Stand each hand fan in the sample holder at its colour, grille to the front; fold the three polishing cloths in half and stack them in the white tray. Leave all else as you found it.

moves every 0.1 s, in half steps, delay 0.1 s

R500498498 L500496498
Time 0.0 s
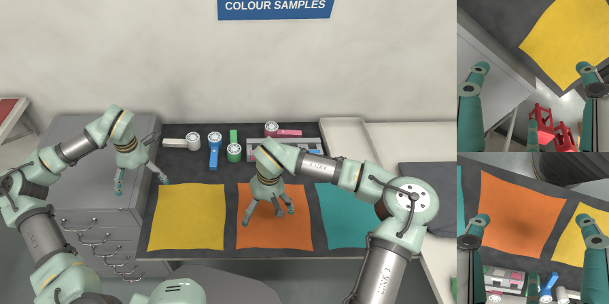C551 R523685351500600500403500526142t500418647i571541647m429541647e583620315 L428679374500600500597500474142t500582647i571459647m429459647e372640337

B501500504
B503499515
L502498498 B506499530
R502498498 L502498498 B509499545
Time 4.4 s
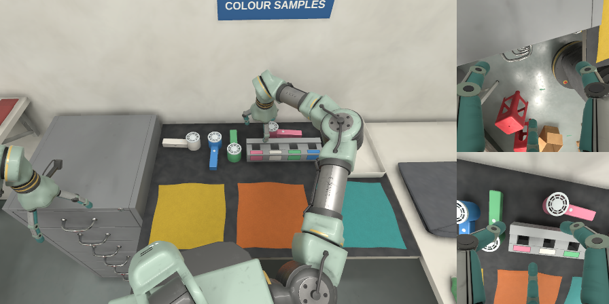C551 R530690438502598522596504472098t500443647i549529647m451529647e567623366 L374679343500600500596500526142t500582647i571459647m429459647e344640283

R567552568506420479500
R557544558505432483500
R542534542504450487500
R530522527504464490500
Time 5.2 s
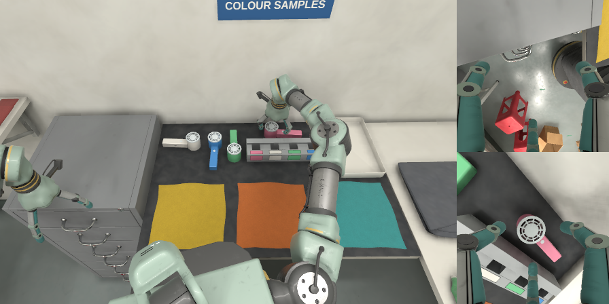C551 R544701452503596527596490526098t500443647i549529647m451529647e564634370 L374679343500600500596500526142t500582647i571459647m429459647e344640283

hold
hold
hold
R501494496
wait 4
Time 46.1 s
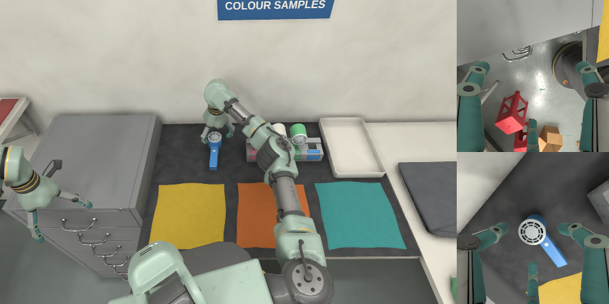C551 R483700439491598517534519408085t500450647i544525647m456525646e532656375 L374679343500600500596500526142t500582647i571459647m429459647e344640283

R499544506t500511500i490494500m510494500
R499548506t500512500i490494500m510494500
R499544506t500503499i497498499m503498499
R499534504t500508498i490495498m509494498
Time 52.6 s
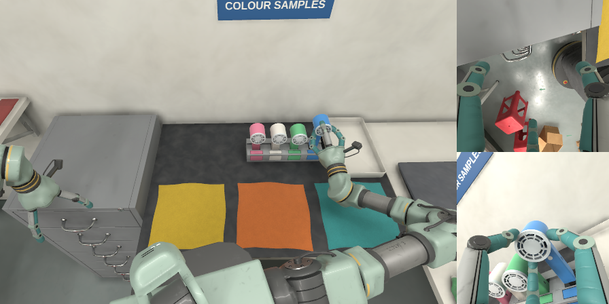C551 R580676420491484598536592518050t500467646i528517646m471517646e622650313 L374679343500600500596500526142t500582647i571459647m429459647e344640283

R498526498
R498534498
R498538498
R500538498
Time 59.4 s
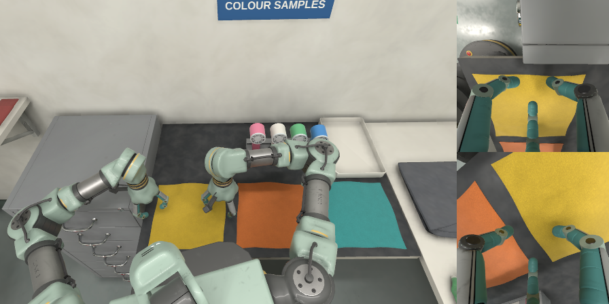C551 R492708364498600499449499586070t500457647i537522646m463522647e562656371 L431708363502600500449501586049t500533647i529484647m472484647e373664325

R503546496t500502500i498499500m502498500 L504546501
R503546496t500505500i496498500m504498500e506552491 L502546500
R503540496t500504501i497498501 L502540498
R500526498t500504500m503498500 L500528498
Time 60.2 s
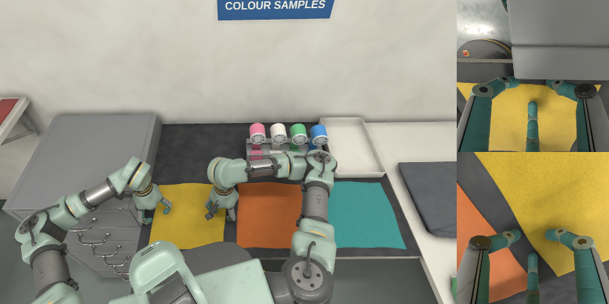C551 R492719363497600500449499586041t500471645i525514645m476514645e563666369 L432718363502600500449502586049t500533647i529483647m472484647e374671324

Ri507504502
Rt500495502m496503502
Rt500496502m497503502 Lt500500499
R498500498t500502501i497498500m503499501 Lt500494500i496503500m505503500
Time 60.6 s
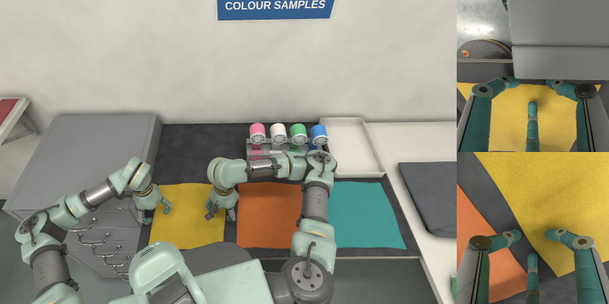C551 R492719363497600500449498586047t500469646i528516646m473515646e563666369 L432718363502600500449501586049t500533647i529483647m472484647e374671324

R496502497t500504501 L504502499t500495500
R492504499t500505500m504498500 L506500499t500495500
R490504498t500506500i497498501m505498500 L510502500t500495500i495502500m505503500
R488504500t500506500i497498501m505498500 L510502500t500495500i494502500m505503500
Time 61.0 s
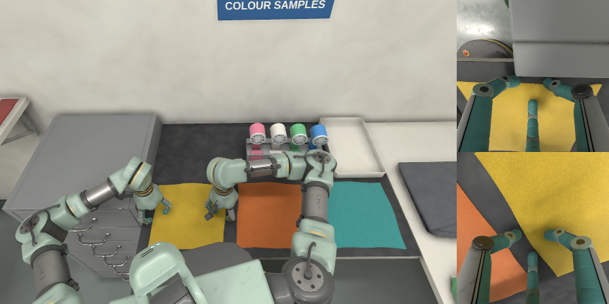C551 R492718363498600500449499586042t500471647i525515646m475514647e563665370 L433718363502600499449502586042t500527647i529485647m476486647e374671324

R488504500i496498500m505498500 L510502500t500495500i494501500m505503500
R488504500t500507499i495497500m505497500 L510502500t500495500i493501500m505503500
R486504500t500507499i495497500m505497500 L512502500t500495500m505503500
R486504500t500507499i495497500m505497500 L512502500t500495500i493501499m506503499
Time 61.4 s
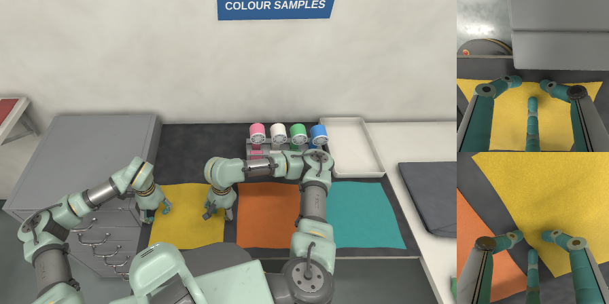C551 R490718363498600499449499586032t500474647i521512647m481511647e561665370 L434718363502600499449502586032t500521647i527487647m482489647e375671325

R488504498t500506500i495497500m505498500 L513502498t500495500i493501499m506503499
R489504496t500505500i495497500m506499500 L513502498t500495500m505503500
R489504496t500505500i495498500m507500500 L513502498t500495500i494501500m504503500
R489504496t500506500i495497500m507499500 L513502498t500495500i495502500m504503500
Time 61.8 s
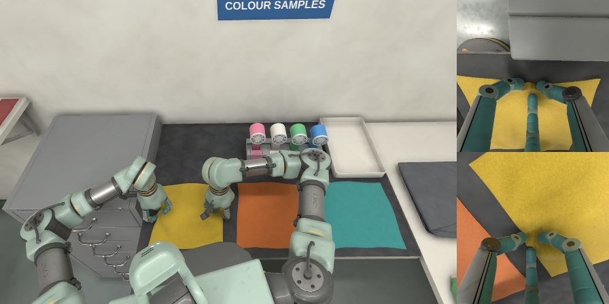C551 R489718364498600500449498586021t500481647i515508647m481507647e559665371 L436718363502600500448501586020t500515647i521488647m488493647e376671325

R489504496t500506500i495497500m507499500 L511502496t500494500i496502500m504503500
R489504496t500506499i495497499m508499499 L511502496t500494500i495503500m504503500
Rt500506499i494497499m508499499 L507500497t500494500i495503500m504503500
Rt500506500m508500499 Lt500493499i495503500m505503500
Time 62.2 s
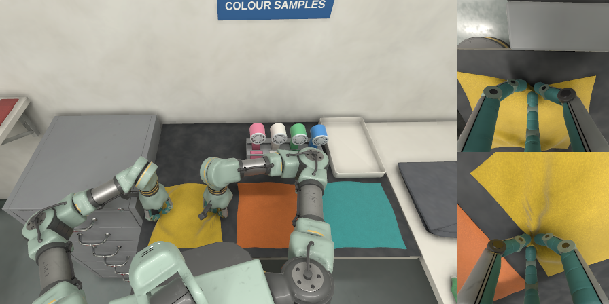C551 R487718364497600501449498586010t500488647i510505647m485504647e558665371 L437718363502600500448501586010t500510648i517491647m492495647e377671326

R499502496i495498500m507500500 Lt500492499i494503499m506504499
Rt500505500i495498500m507499500 Lt500497498i493503499m502502498
Rt500506499i499499499m507498499 Li493503499m502502498
Rt500504499m508497499 Li492504499
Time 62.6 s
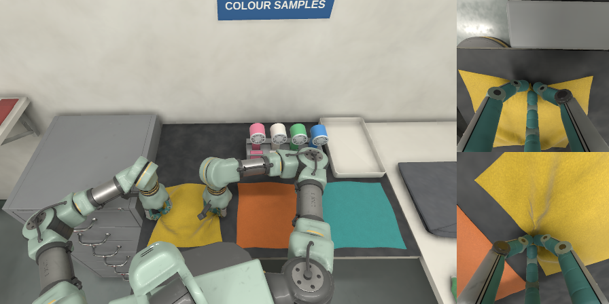C551 R487718364497600500449498586004t500491648i508505648m489504648e557665371 L437718363502600500448501586007t500509649i515492648m493495649e377671326

Rt500502498m509497498 L503502496i492504498
R499504496t500507496i492495496m509496495 Li495501498
Rt500514493i484490491m517492489 Lt500490496i487506493m510507494
R499502496t500520488i477486484m524488482 L502500498t500484491i480510487m518512487
R503492494t500521488i476486483m525487482 L498490498t500480488i474514482m523515482
R507478495 L494476497i477513484
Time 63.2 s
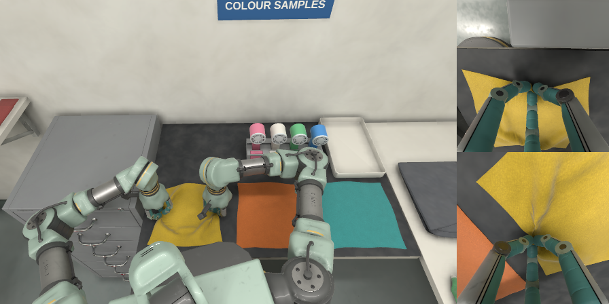C551 R487718364497600500449498586001t500493648i507505647m491504648e557665371 L437718363502600500449501586003t500508647i510494647m494494647e378671326

R513456496 L487454496
R519438497 L482438497
R519436497 L482438497
R517448497e512464500 L486448498
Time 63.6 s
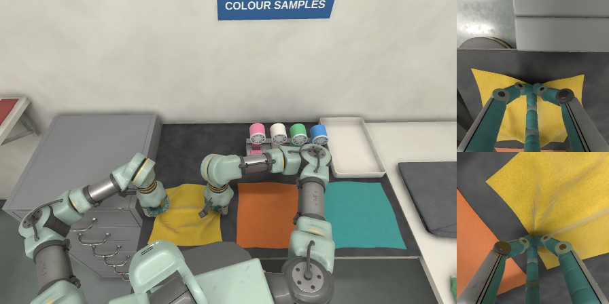C551 R488713364497600500449498586001t500493647i507505647m491504648e559660372 L436713363503600500449502586000t500508647i507496645m494494647e376668326

R511468498e510484500 L490468498
R506484499 L494482499500500500500
hold
hold
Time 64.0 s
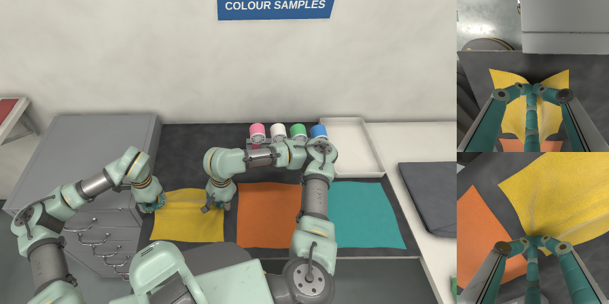C551 R490707363496600500449498586001t500494647i507505647m491504648e561655372 L434707363503600500449502586000t500508647i507496645m494494647e375663326

hold
R502492498 L496492499
R502482498 L498482500
R500466498 L500466500
R498450498 L500448498
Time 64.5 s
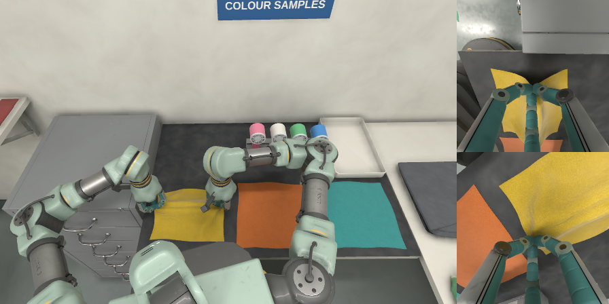C551 R490705363497600500449498586001t500494647i507505647m491504648e561654372 L434706363503600499449502586000t500508647i507496645m494494647e375662327

R496430497 L502430498
R496414499e487436502 L502414498
R492408509500496498500 L500408500500496500500e508440512
R486408520503492496500 L497408504500492500500
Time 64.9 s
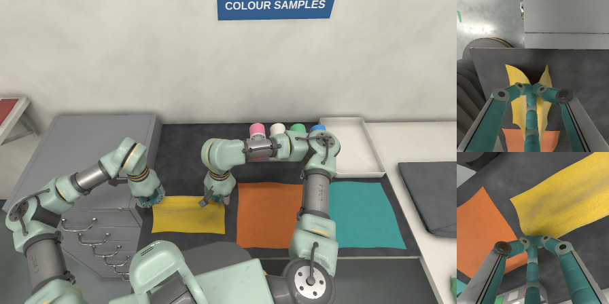C551 R489696364497600500449498586001t500494647i507505647m491504648e560646372 L435696363503600500449502586000t500508647i507496645m494494647e375656328

R479420537505484495500 L490418509500484498500
R472430554507478493500 L483430515502478498500e495446495
R463448575510470491500 L474446520502468498500
R456462590512464490500 L469462525504462499500
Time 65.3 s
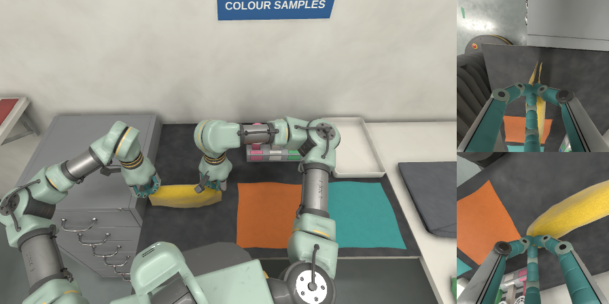C551 R487683369499600502443498582000t500493647i507505647m491504648e556636372 L434683364504600500443502582000t500508647i507496645m494494647e376646329

R453474597514460488500e429506512 L469474529505460497500
R451480597516460491500 L471480529505460497500
R457484586514464490500 L475482526503464496500
R463486573511470494500 L480484521502470498500
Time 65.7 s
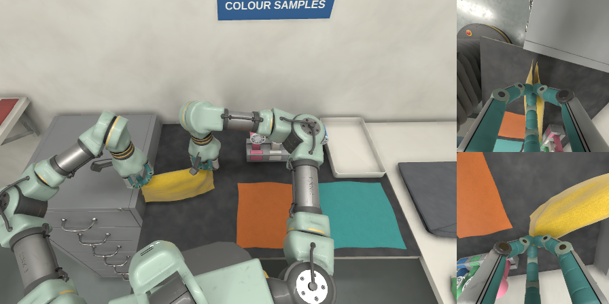C551 R480677384504600509427497568000t500493647i506505647m491504648e546634374 L429678369505600503427501568000t500508647i506496645m494494647e374643327

R473488552511478496500 L485488514502478500500
R482492535509484497500 L490490509502484500500
R491496519
hold
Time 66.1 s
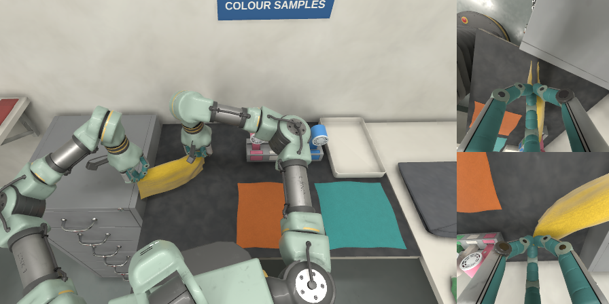C551 R474676395505599515418496557000t500494647i506505647m491504648e538636375 L426676373505600505418501557000t500508647i506496645m495494647e373642327

hold
hold
hold
hold
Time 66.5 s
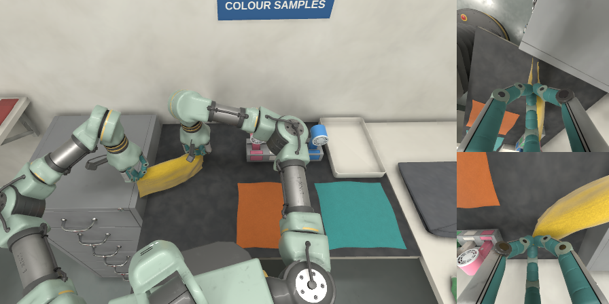C551 R473676396505599516417496555000t500494647i506505647m491504648e537636375 L425675373505600505417501555000t500508647i506496645m495494647e373642327

hold
hold
R504496499
hold
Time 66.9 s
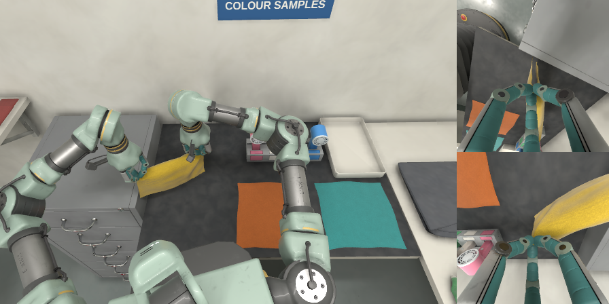C551 R473676396505599516417495555000t500494647i506505647m491504648e537636375 L425675373505600505417501555000t500508647i506496645m495494647e373642327

hold
hold
R500498498
hold
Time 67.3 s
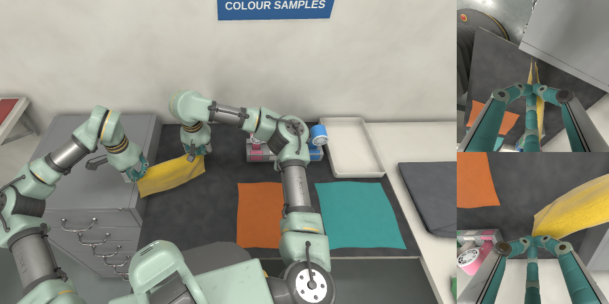C551 R474676396505599516417495555000t500494647i506505647m491504648e537636375 L425675373505600505417501555000t500508647i506496645m495494647e373642327

hold
hold
hold
hold
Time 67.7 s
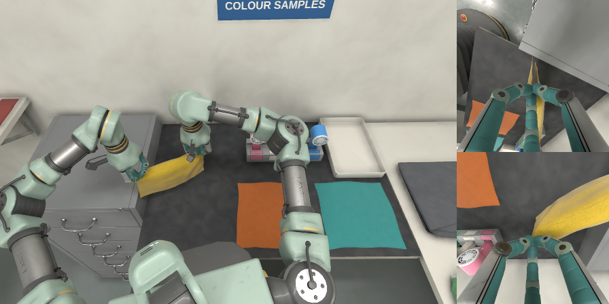C551 R474676396505599516417495555000t500494647i506505647m491504648e537636375 L425675373505600505417501555000t500508647i506496645m495494647e373642327

B499495499
B498484495
B496469491
L514496500 B494456487
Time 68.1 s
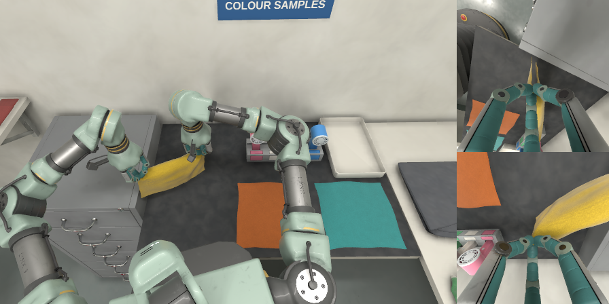C551 R475676396506599516417496556000t500494647i506505647m491504648e540636375 L427676373506600505417502556000t500508647i506496645m495494647e376642327

B492445484
B491439482
B490436481
B491437481
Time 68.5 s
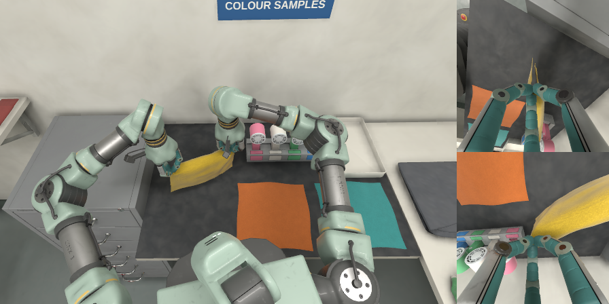C551 R504676400506599516420495559000t500494647i506505647m491504648e567636375 L455675379505600505419501559000t500508647i506496645m495494647e401642335

B491441482
B493449485
B494460488
B496473491
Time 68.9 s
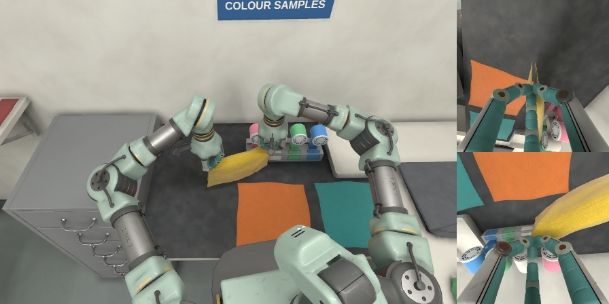C551 R536676401506599515423495563000t500494647i506505647m491504648e596636373 L486675383505600505422501563000t500508647i506496645m495494647e428642341

B498486495
B500491497
B500484496
B499470492
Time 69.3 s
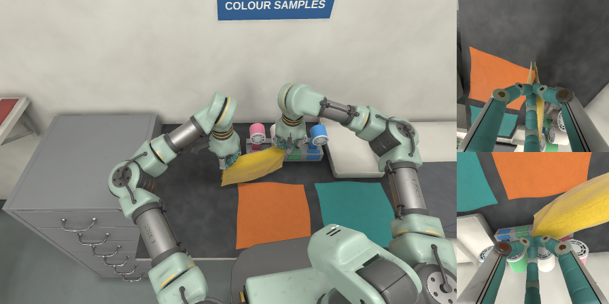C551 R546676401507599515424495565000t500494647i506505647m491504648e606636373 L495675384505600505424501565000t500508647i506496645m495494647e438642344

B499456487
B498444483
B498437481
B498434481
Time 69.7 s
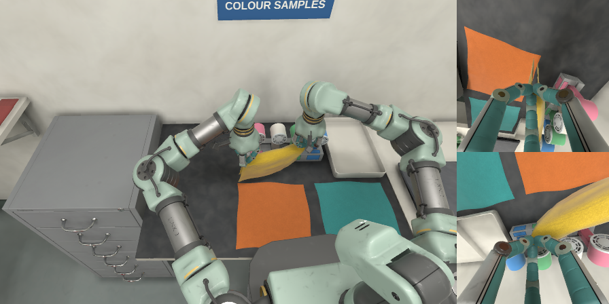C551 R566676403508599515426496567000t500494647i507506647m491504648e627636372 L515676387506600504426501567000t500508647i506496645m495494647e458642350

B498436482
B498441483
B499449485
B499459487
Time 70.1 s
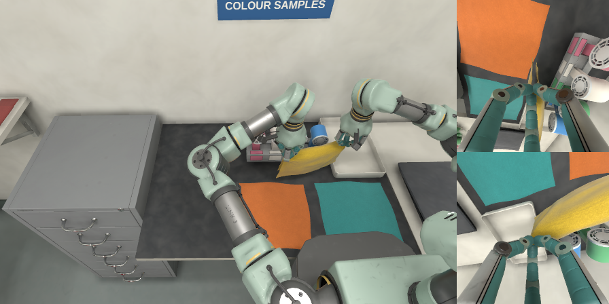C551 R600676404508599515430495571000t500494647i507506647m491504648e657636370 L548676391505600504429501571000t500508647i506496645m495494647e487642356

B499472491
B499486496
hold
hold
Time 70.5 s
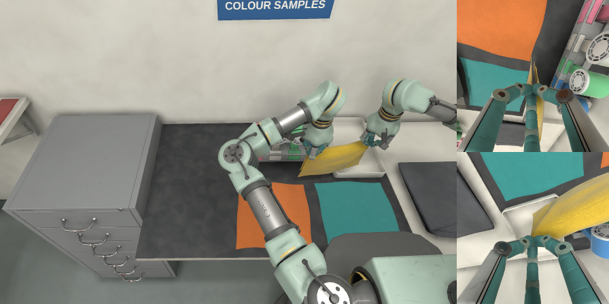C551 R617676404508599514432495573000t500494647i507506647m491504648e673636369 L565675393505600504431501573000t500508647i506496645m495494647e502642359

hold
hold
hold
hold
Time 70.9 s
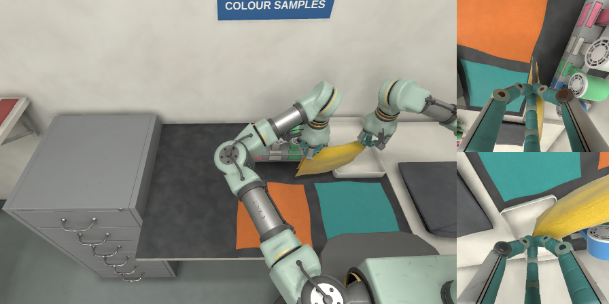C551 R615676404509599514431496573000t500494647i507506647m491504648e673636369 L563676392506600504431501573000t500508647i506496645m495494647e502642359

hold
hold
hold
hold
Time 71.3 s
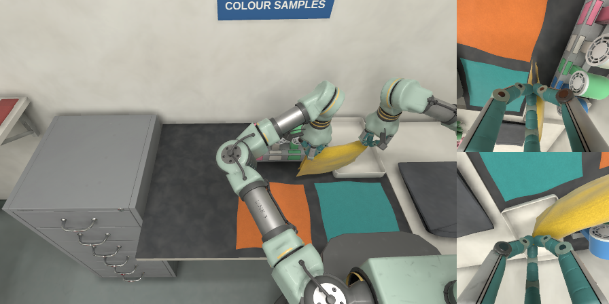C551 R616676404509599514431495573000t500494647i507506647m491504648e673636369 L564676392506600504431501573000t500508647i506496645m495494647e503642359

hold
hold
hold
hold
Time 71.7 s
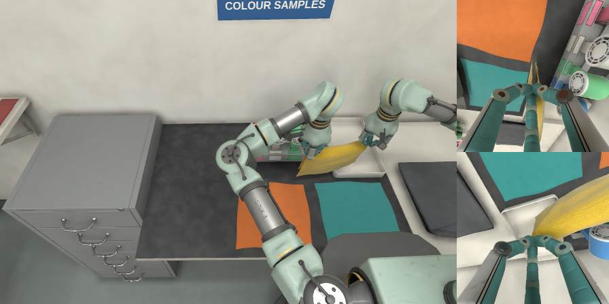C551 R616676404509599514431495573000t500494647i507506647m491504648e673636369 L564676392506600504431501573000t500508647i506496645m495494647e502642359

hold
R505498505502496498500 L509498497500496500500
R512498514505490497500 L516498499500490500500
R521498532507480495500 L533498499502480498500e523492510
R526498549511472494500e504524503 L547498500504472499500e534496514
R531498570515460493500 L565498501504460499500e549498521
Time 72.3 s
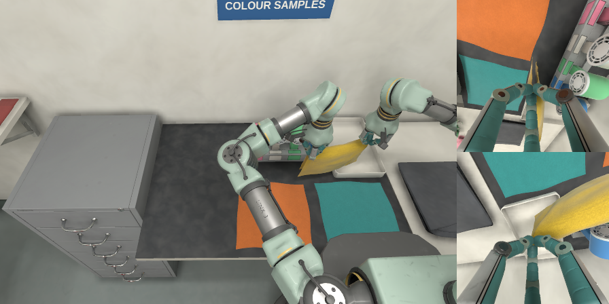C551 R617676407509598517428495569000t500493647i507506647m491504648e673637369 L566676393506600504428501569000t500508647i506496645m495494647e504642360

R532498585520450491500 L577498503505450497500e565496525
R529500594524442492500 L582498506505442497500e569494524
R522502597526438492500 L583498510507438497500e573488523
R508502597527438495500 L579498513509436497500e574492521
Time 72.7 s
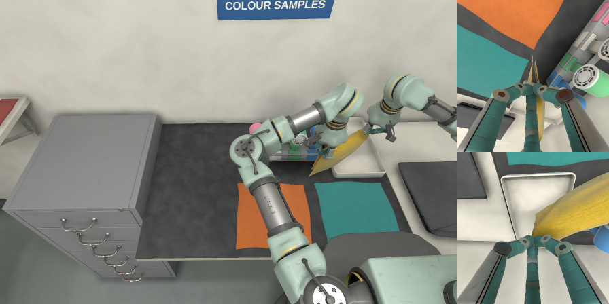C551 R622676420508596528413493548000t500493647i507505647m492504648e673645370 L577676393505600508413501549000t500508647i506496645m495494647e513641363

R496500595527438495500 L573498514509436497500e576490519
R481500590529438497500e445576503 L564500519508436499500e571486514
R467502588529436499500 L555500522506436499500e565478509
R451500583530436503500 L548498527506436499500e564476507
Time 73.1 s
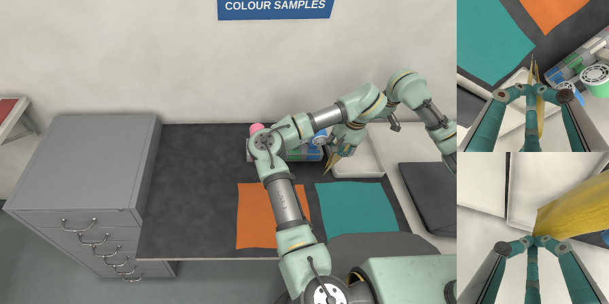C551 R622676436497591542402490514000t500493648i506506647m492504648e666660370 L589676396502599514401500515000t500508647i506495645m495493647e524638366

R439498581530436505500 L539498531508436499500e560474504
R428500575529436507500 L530500536508438501500e560480504
R421502568529440509500 L522504536508440501500e556488504
R423512558525446510500 L514514535506448501500
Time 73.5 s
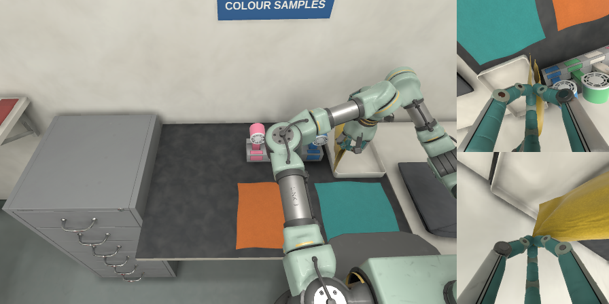C551 R613677450479584551403489478000t500493648i506506647m491504648e659664371 L596676402496598517402500480000t500507647i506495645m495493647e534634367

R431524545521456510500 L509526530506456501500
R448540532515466507500 L508542524504468501500
R468552521511478504500 L507554515502478500500
R492562511506488501500 L515564507500488498500
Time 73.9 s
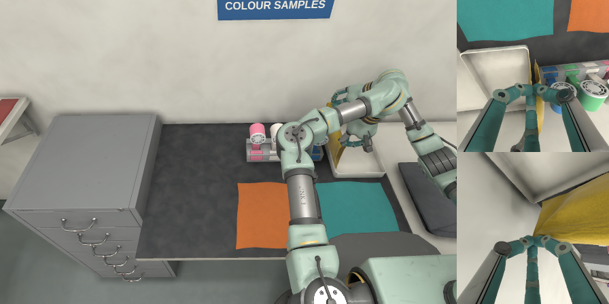C551 R601681459461576551414488451000t500493648i506506647m491504648e652665371 L598680407491598519411500454000t500507647i506495645m495493647e541635367

R511566504 L522568502499494496500
R531564499501498496500 L535568498497498491500
R545560498499500494500 L545562498496502489500
R555552497497502491500 L554556495494502485500
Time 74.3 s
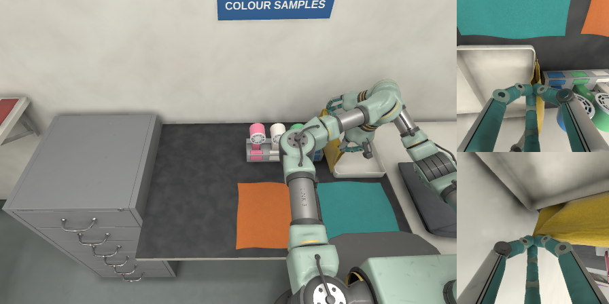C551 R602692461458575551416489446000t500493647i506506647m491504648e653671370 L601691409491598518414502449000t500507647i506495645m495493647e544643368

R561546498498502489500 L560550496495502483500
R567542499498504487500 L566546495495502481500
R569540500498504487500 L568542495495504481500
R569536500498502487500 L570538496495504481500
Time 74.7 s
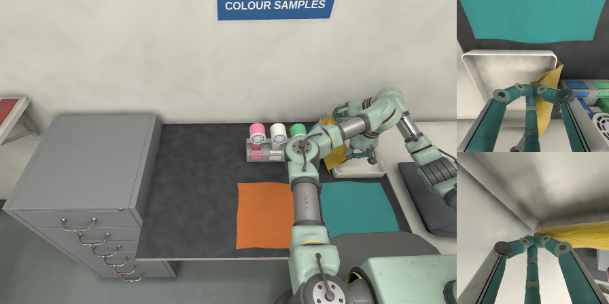C551 R611700461462578550415493447000t500493647i506506647m491504648e658675368 L611700409499599515414507449000t500507647i505495645m495493647e549652368

R567534499498502489500 L566536495495502483500
R559532498498502489500 L562534494495502483500
R553528499497502491500 L554530495496502485500
R541522497497502493500 L541524495496502489500
